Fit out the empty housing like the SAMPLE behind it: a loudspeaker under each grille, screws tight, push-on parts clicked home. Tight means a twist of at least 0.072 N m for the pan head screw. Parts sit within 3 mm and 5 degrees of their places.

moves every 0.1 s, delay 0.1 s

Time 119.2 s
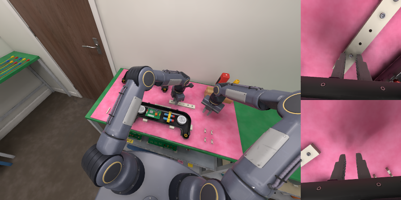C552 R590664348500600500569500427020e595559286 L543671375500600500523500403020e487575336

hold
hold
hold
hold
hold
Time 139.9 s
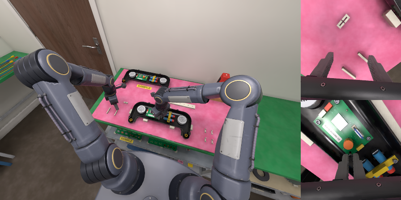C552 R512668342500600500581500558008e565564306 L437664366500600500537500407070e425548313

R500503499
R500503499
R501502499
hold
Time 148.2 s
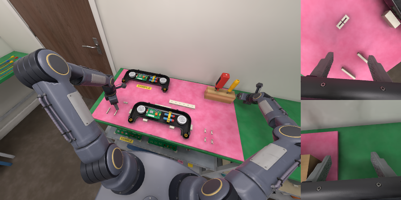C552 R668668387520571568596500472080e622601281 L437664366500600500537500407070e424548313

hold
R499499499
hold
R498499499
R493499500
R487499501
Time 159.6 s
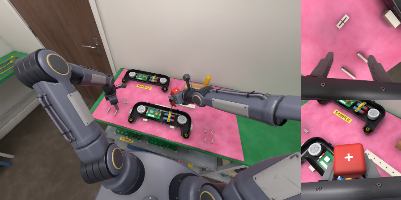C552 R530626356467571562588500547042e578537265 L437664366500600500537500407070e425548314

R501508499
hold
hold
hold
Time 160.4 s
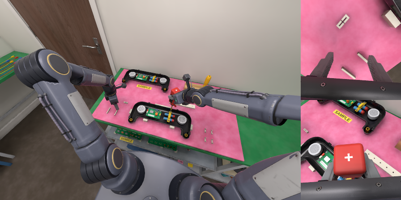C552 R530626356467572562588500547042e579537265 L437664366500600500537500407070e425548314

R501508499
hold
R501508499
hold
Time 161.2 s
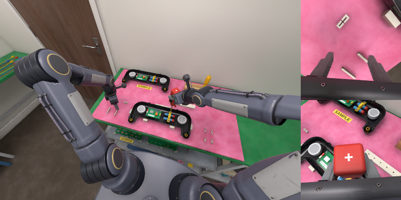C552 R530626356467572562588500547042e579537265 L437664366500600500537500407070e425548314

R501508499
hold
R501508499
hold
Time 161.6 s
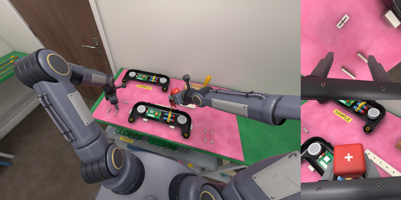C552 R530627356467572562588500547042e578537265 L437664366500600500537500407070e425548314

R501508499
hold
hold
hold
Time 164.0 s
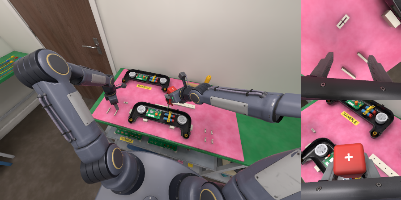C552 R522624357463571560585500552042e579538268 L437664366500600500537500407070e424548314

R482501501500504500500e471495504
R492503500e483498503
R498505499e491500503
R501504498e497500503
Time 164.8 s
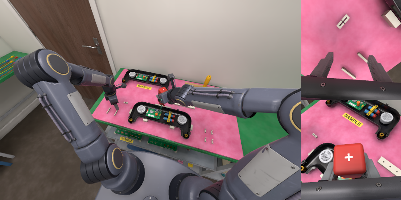C552 R513627358467572561588500547042e564536271 L437664366500600500537500407070e425548314

R500501498500502501500
R500503498
R501504498
R501505498
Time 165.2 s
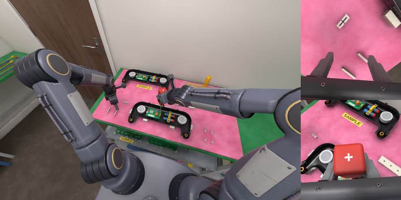C552 R513628358468572562589501546042e562535271 L437664366500600500537500407070e425548314

R500507498
R500507498
hold
hold
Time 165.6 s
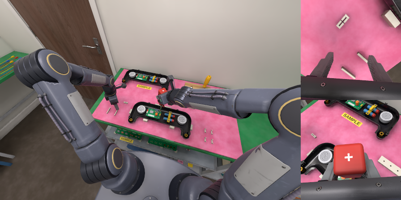C552 R513629359468571563589500546042e560535271 L437664366500600500537500407070e425548314

hold
hold
R500508499
hold
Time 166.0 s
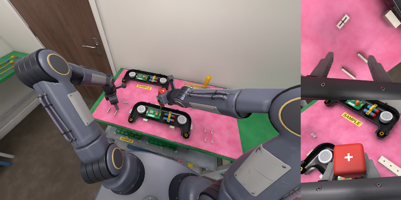C552 R513629359468571562589500546042e560535271 L437664366500600500537500407070e425549314

hold
hold
hold
R501508498
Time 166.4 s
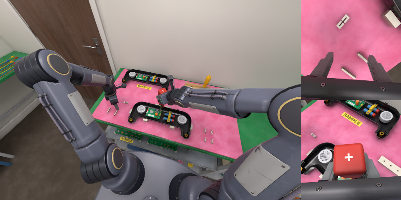C552 R513629359468571562589500546042e560535272 L437664366500600500537500407070e425548314

hold
hold
hold
hold
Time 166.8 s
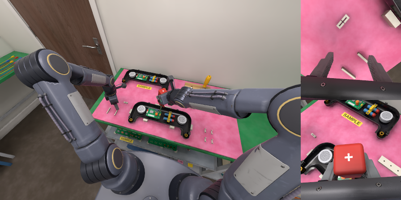C552 R513629359468571563589500546042e560535271 L437664366500600500537500407070e425548314

R500508499
hold
hold
hold
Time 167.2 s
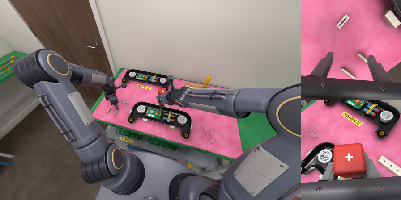C552 R513630359468571562589500546042e560535272 L437664366500600500537500407070e425548314

R501508498
hold
hold
hold
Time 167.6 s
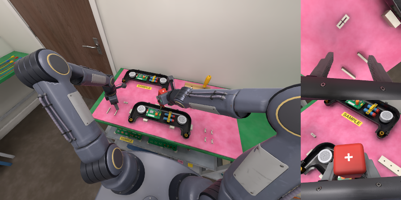C552 R513630359468571563589500546042e560535272 L437664366500600500537500407070e425548314

hold
hold
hold
hold
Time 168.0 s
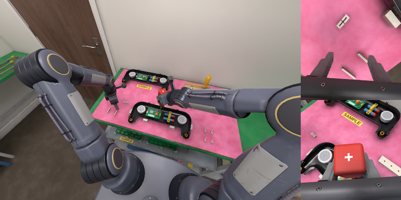C552 R513630359467571562589500546042e560535272 L437664366500600500537500407070e425548314

hold
hold
hold
R500504498499499501500
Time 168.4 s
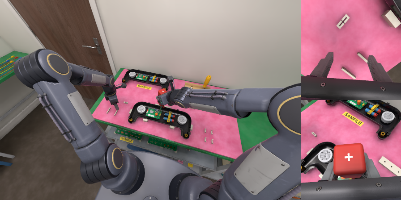C552 R512630358467571562588499548042e561535272 L437664366500600500537500407070e425548314

R499500498500495500500
R499499498500493500500
R500496498500494501500
R500490498500496501500e524507503
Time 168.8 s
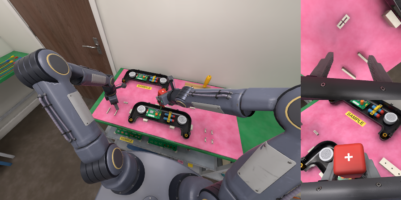C552 R512630358464571560585499553042e567537273 L437664366500600500537500407070e425548314

R499484499e517504498
R494480501501501500500e507500496
R487478503501502500500e497498497
R477483506500504500500
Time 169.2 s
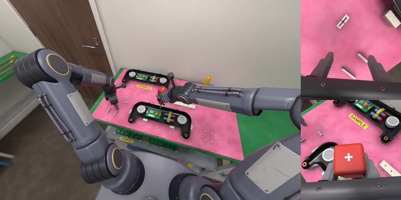C552 R511625358461571559583500555042e574539273 L437664366500600500537500407070e424548313

R470492509500505500500
R467501510500505500500
R471507508500505501500
R480509505
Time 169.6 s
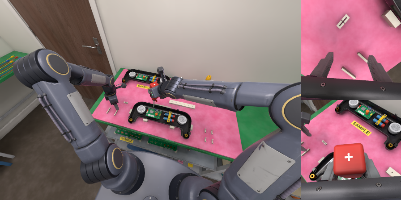C552 R499621362465571561587500550042e562537276 L437664366500600500537500407070e425548313

R487509502500502500500
R496509500
R500507499
R501504498
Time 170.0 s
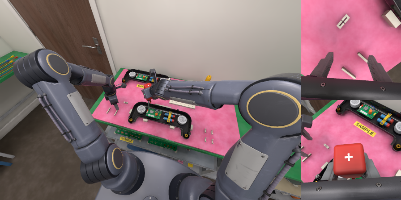C552 R492626364468572562589500546042e552538278 L437664366500600500537500407070e425548313

hold
hold
hold
R502500499
R502502499501501500500
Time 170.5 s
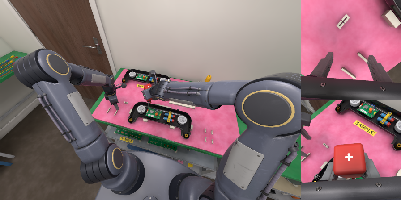C552 R492627364467572562589500546042e551538278 L437664366500600500537500407070e425548313

R501504498
R500504498
R501505498
R501506498
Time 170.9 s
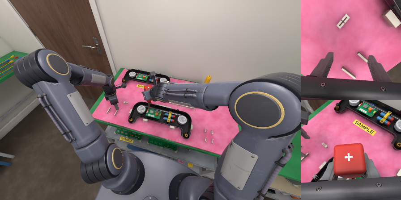C552 R493629364468571563589500546042e547538278 L437664366500600500537500407070e425548314

R501507499
hold
R502508500
R502508499
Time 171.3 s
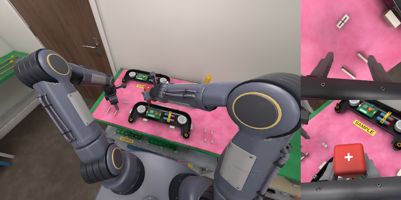C552 R492629365468571563589499546042e546538278 L437664366500600500537500407070e425548314

hold
hold
R501508500
R501507499
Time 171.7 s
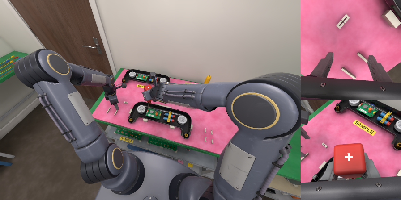C552 R493629365468571563589500546042e546538278 L437664366500600500537500407070e425548314

hold
R501508499
hold
hold
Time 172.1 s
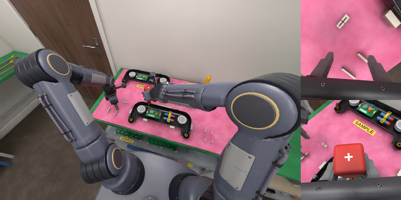C552 R492629365468571563589499546042e546538278 L437664366500600500537500407070e425548314

hold
hold
R501508499
hold
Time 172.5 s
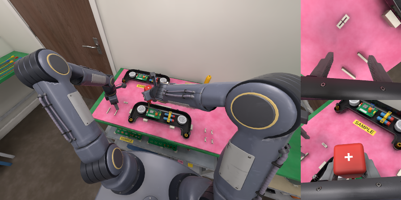C552 R493629365468571563589500546042e546538278 L437664366500600500537500407070e425548314

R501508499
hold
R502508499
hold
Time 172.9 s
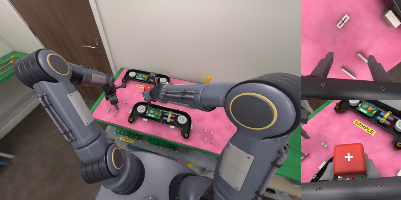C552 R492630365468571563589499546042e545538278 L437664366500600500537500407070e425548314

R501508499
R501508499
hold
hold
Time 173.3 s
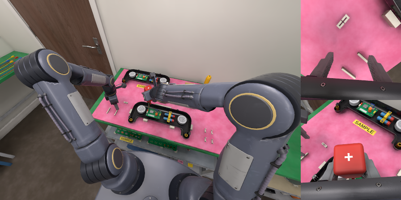C552 R493630365468571563589499546042e545538278 L437664366500600500537500407070e425548314

hold
hold
hold
hold
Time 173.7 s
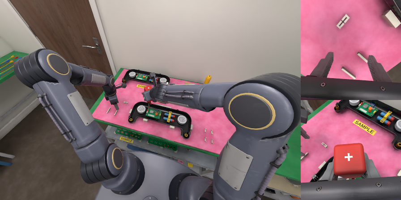C552 R493630365468571563589499546042e545538278 L437664366500600500537500407070e425548314

hold
hold
hold
hold
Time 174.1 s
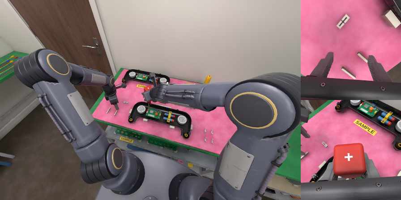C552 R492630364467571563588499547042e546538278 L437664366500600500537500407070e425548314

hold
hold
R502503499500499501500
R500500498500495500500
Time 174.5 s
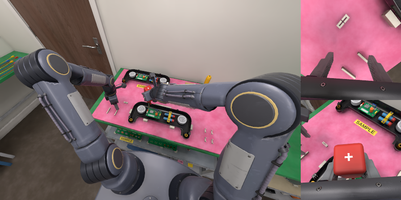C552 R492630364467571562588499548042e546538279 L437664366500600500537500407070e425548314

R499499498500493500500
R500497498500493500500
R501491498
R500486497
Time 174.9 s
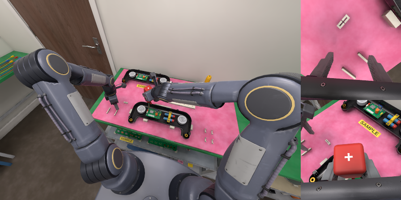C552 R492630364461571559583499556042e554540281 L437664366500600500537500407070e425548313

R498489493501501500500
R497494487500503500500
R496496480500505501500
R496496476500507501500
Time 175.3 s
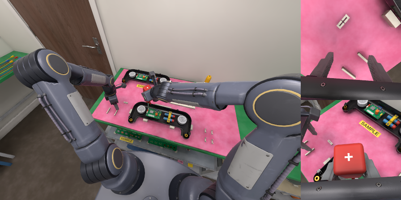C552 R491626360463571560585499553042e555538278 L437664366500600500537500407070e425548313

R496496479500506500500
R498498486500503500500
R500502493
R501505497
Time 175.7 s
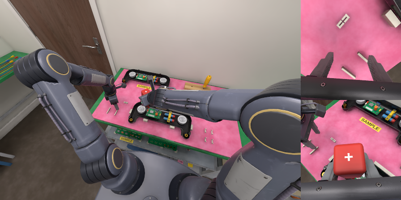C552 R489625353467571562588500548042e546534269 L437664366500600500537500407070e425548314

R500504498
hold
hold
hold
R501500499499501500500
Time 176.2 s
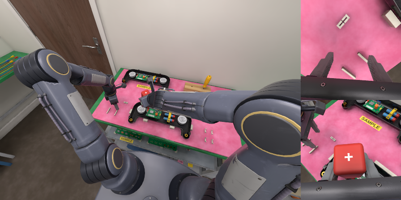C552 R489627353466571562588500548042e543534268 L437664366500600500537500407070e425548314

R501502498
R501504498
R500504498
R500506499
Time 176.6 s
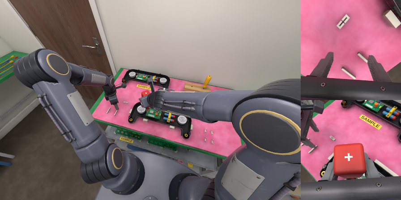C552 R489628353467571562588500547042e542534269 L437664366500600500537500407070e425548313

R501507498
R502507498
hold
R501508499
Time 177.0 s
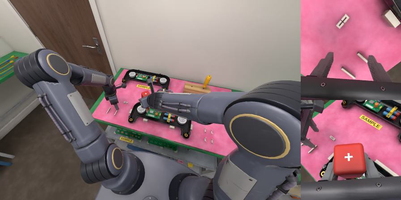C552 R489629353467571562588500547042e539534268 L437664366500600500537500407070e425548314

hold
hold
hold
hold
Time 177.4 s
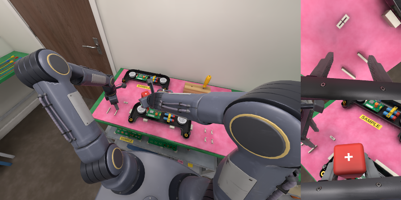C552 R489629353467571562588500547042e539534268 L437664366500600500537500407070e425548314

R501508499
hold
R502508499
hold
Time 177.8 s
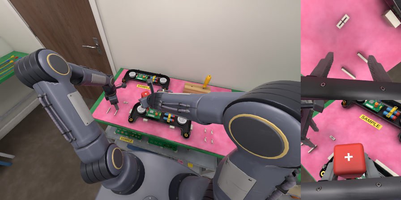C552 R489629353467571562588500547042e539534268 L437664366500600500537500407070e425548314

R501508499
R501508499
R502508499499501500500
R502508499
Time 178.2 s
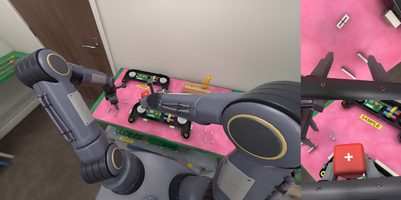C552 R489629353467571562588499547042e538534268 L437664366500600500537500407070e425548314

hold
R501508499
hold
hold
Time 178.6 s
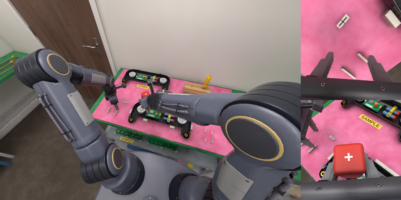C552 R489630353467571563588500547042e537534268 L437664366500600500537500407070e425548314

R501508499
hold
R502508499
hold
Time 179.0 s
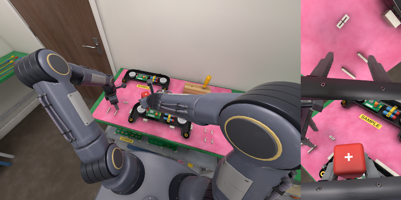C552 R489630353467571563588500547042e537534268 L437664366500600500537500407070e425548314

hold
hold
R501507499
hold
